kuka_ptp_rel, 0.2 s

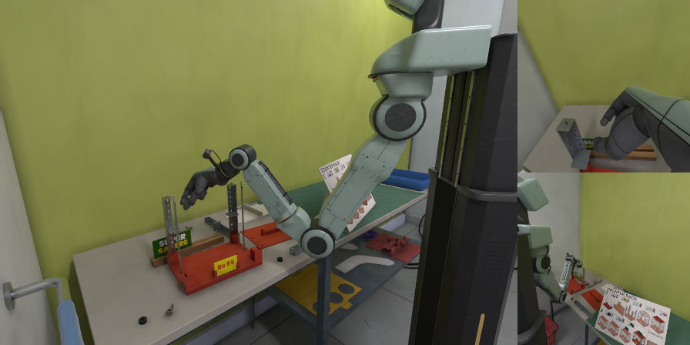R joints 5 21 121 -6 -90 58, 706 -35 219, 52 38 -76, 61 -79 2, 15, tips 20 33 148, 21 80 150, 8 54 86, -13 48 79. Torso joints 580. Base. Camera 287 761 528, 19 -95 -24, -98 -19 -2

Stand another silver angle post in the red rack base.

PTP_REL {A1 0.90, A2 0.34, A3 0.63, A4 0.71, A5 -0.41, A6 -2.62}
GRIP(14.2)
